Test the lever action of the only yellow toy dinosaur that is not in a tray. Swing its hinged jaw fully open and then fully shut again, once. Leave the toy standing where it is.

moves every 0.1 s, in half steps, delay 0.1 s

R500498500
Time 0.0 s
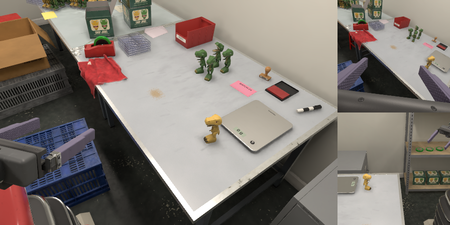C544 R443601339523545586597498475128

R501502504495492498500
R504510511488480496500
R506516515481472495500
R507518517477468492500
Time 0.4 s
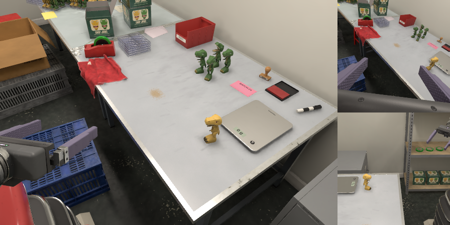C544 R444603341515550585599495485128

R508522520471460488500
R514528525466450485500
R517532526465444482500
R519534527463440478500
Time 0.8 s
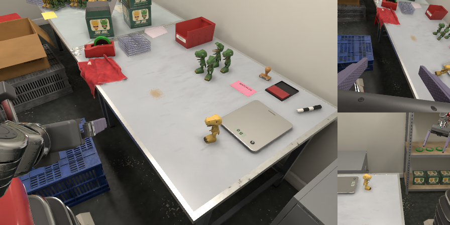C544 R447610347491570571595485527128

R521534526463438476500
R524534527462436474500
R525534527464436475500
R528532528464436475500
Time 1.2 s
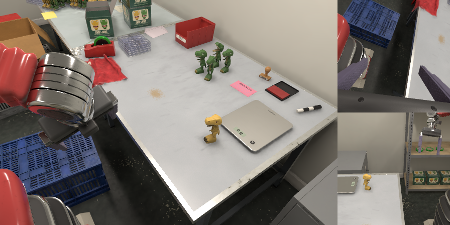C544 R451617353479587544572483567128

R532532526466436475500
R534532527466436475500
R535532529465436477500
R538530530465436477500
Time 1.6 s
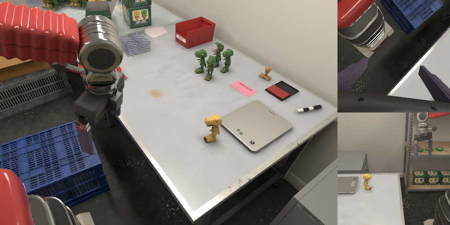C544 R458625359482598510528496596128

R540528530465436477500
R540528531464436480500
R543528533463434482500
R546526534463434482500
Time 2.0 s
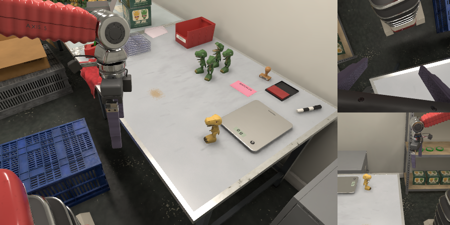C544 R466632366500598478481522596128

R546526534461436483500
R546524536459436484500
R547524537458436486500
R548522539456438487500
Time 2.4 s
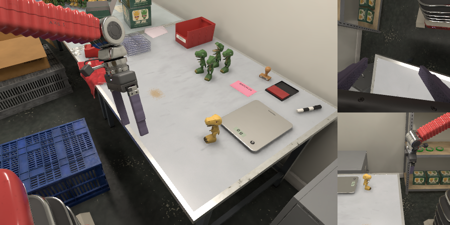C544 R476638373527586457444551565128

R550522540454438488500
R551522542455438490500
R552522544453440490500
R552522546451442489500
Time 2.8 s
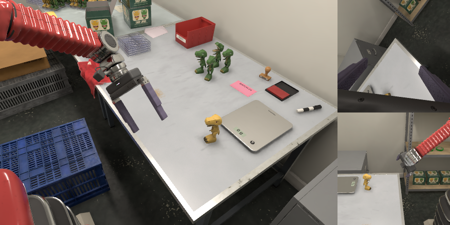C544 R488644384558564450429570506128

R552522546449442490500
R555522547448442493500
R558522548446442493500
R560524549446444493500
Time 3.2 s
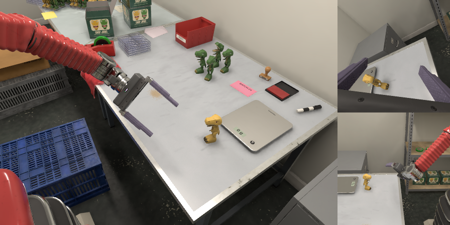C544 R498649393579545458439566456128

R564524548445446492500
R568524548445446492500
R570522546445448492500
R572520540446452489500
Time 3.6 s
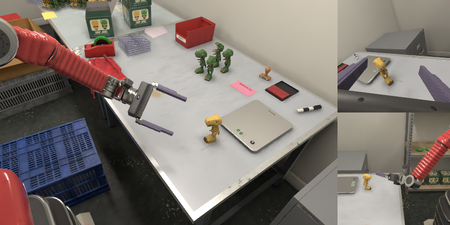C544 R514656405595525482473536411128

R569516533451458489500
R563512523460464490500
R551506514468474491500
R537500507478482494500
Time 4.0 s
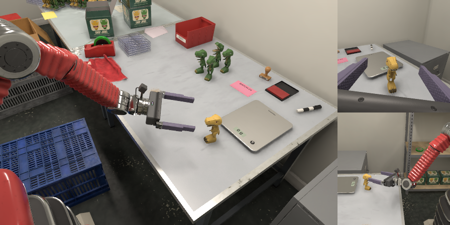C544 R527660411599516502501506400128

R525498503485488495500
R517496500490492495500
R513498499495494498500
hold
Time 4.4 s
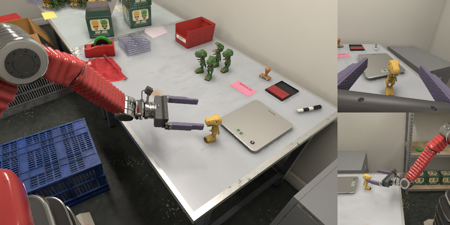C544 R531660412599514507507498400128

hold
hold
hold
hold
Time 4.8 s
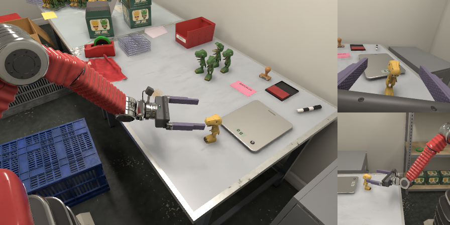C544 R531660412599514508508498400128

R499494498
hold
hold
R502498499500500500460
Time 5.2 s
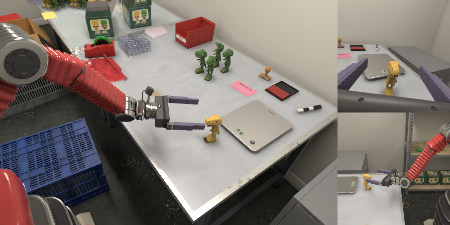C544 R531660412599514508508498400128

R517506500498500501460
R534514499499498503460
R549520498499498503500
R556520500499498503500
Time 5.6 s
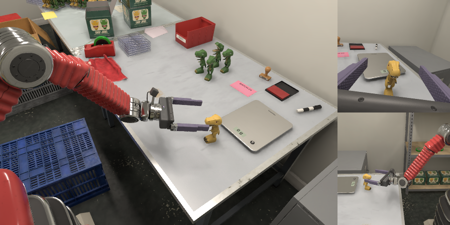C544 R537662412598515508509497400124

R553518503499498503460
R544510502501498502460
R531506503501498502463
R522500500
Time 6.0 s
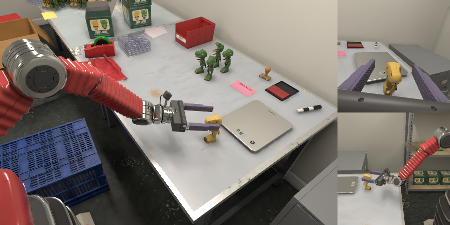C544 R548666412598517510510497401083

R509500501
hold
hold
hold
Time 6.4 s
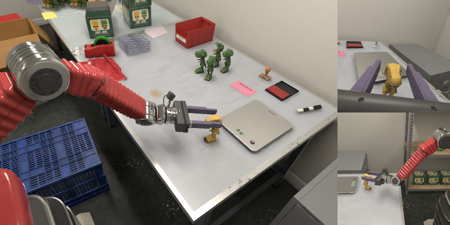C544 R549666412598517510510497401064

R500496500500500500460
R500496500500500500460
R499496498500500500460
hold
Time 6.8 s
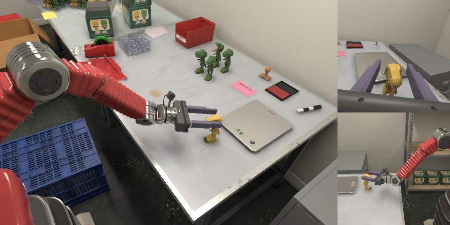C544 R549666412598517510510497401060

R500498500500500500460
R500498500500500500460
R498498501500500500460
R497496499500500500490
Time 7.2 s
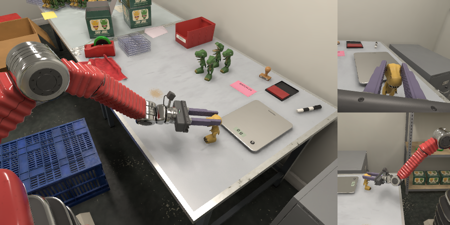C544 R549666412598517510510497401036

R500498500500500500490
R500500500500500500490
hold
hold
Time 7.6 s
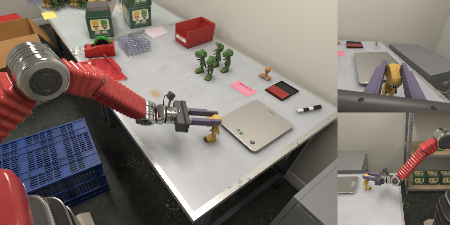C544 R549666413598517510510497401036

hold
hold
R499502498498500505500
R499504498497500510500
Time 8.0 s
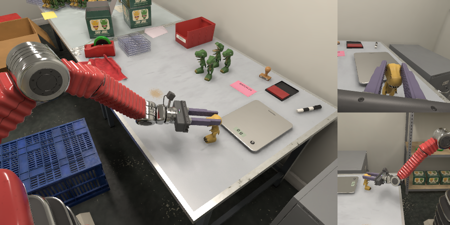C544 R549666413598517510510497401036

R501504497496500517500
R502506499494500522500
R504506499491500527500
R503508497491500532500
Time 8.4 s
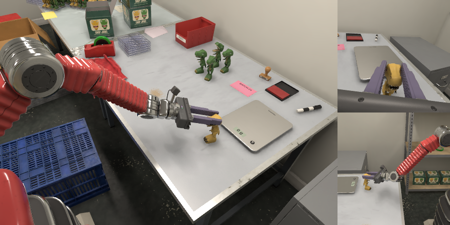C544 R550666413594533508511494401036

R503508497491500532500
R501510497492500529500
R501510497493500526500
R501510497493500526500
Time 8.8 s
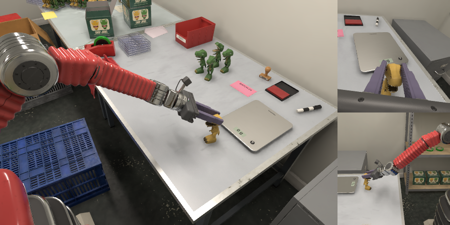C544 R551667413585553505512491401036

R501510497492500524500
R500510500492498524500
R501510497492498524500
R501512497493500526500
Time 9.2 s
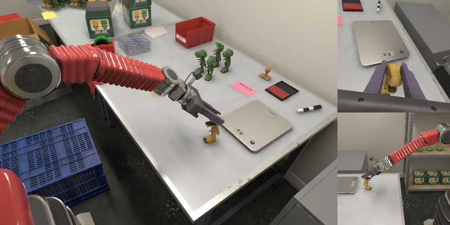C544 R551667413575566503514489402036

R501512497492500529500
R501512497490500530500
R499512498492500529500
R499512498492500524500
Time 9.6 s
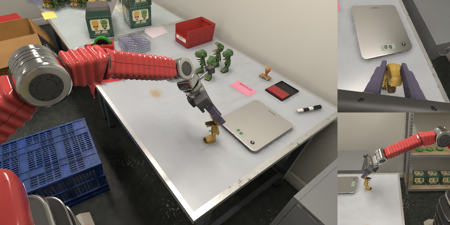C544 R552668413560580499517486402036

R499510498494500517500
R499510498496500512500
R497510499497500510500
hold
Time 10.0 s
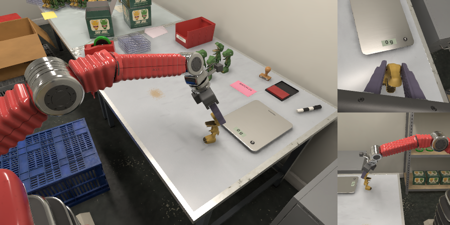C544 R552668413550586496519485403036

hold
R497508497502500499500
R499506496502500495500
R499506496503500490500
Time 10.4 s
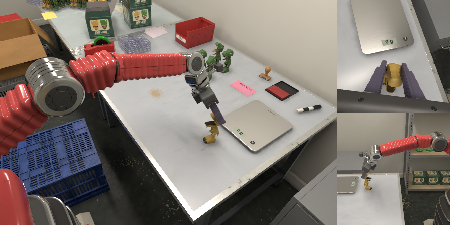C544 R552668413552586497519485403036

R499504496503500486500
R499504496506502478500
R499502496506502472500
R497502497506500472500
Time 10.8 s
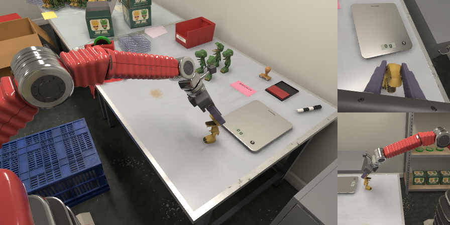C544 R552668413565576500516487402036

R497502497507500474500
R495502498506500478500
R495502498506500478500
R497502497506500478500
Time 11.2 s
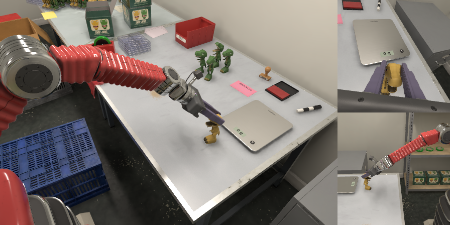C544 R551667413577564504514489402036

R495502498506500478500
R495502498506502478500
R495502498508502476500
R495502498509500473500
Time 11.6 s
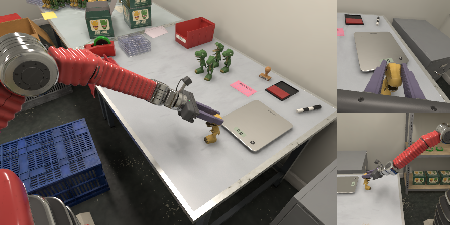C544 R551667413588548506512491401036

R495502498508500471500
R495500498508500471500
R493500498509500475500
R495500498507500480500
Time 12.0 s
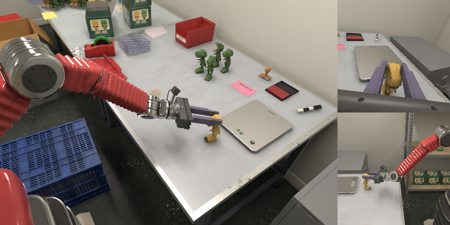C544 R550666413597523510511496401036

R496500500505500485500
R496502500503500490500
R497502499502500495500
hold
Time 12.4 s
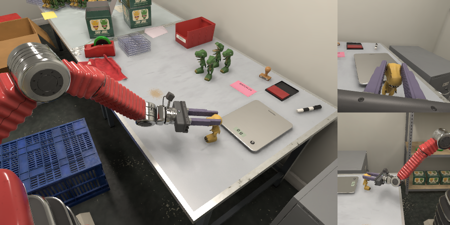C544 R549666413598515510511497401036

hold
R500498500500500500500
hold
hold
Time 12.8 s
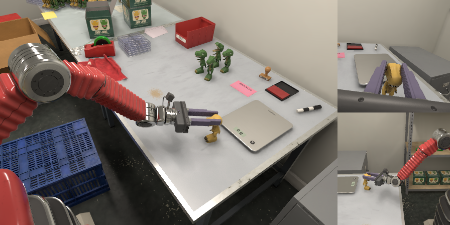C544 R549666413598514510511497401036

hold
hold
hold
hold
